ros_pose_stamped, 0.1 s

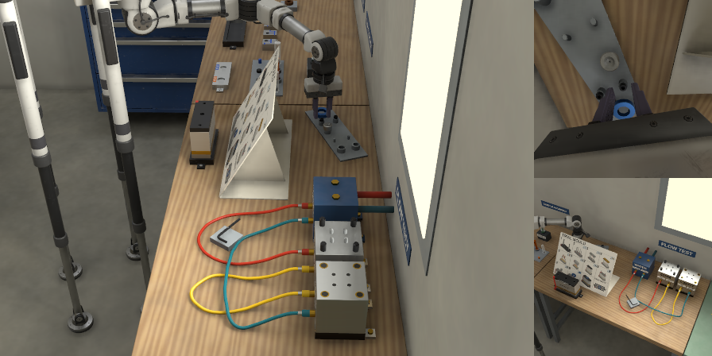R 717 -391 46, 0 0 -100, -98 19 0, 30. Base. Camera -67 -2181 1230, 25 76 -59, 95 -32 -1
pose: {position: {x: 0.7173, y: -0.3912, z: 0.0464}, orientation: {x: 0.637, y: -0.771, z: 0.000, w: 0.002}}
gripper: {position: 0.0299}
base: {forward: 0.0000, left: 0.0000, turn_left: 0.000}

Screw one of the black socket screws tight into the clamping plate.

pose: {position: {x: 0.7173, y: -0.3912, z: 0.0374}, orientation: {x: 0.637, y: -0.771, z: 0.000, w: 0.002}}
base: {forward: -0.0001, left: -0.0002, turn_left: 0.000}
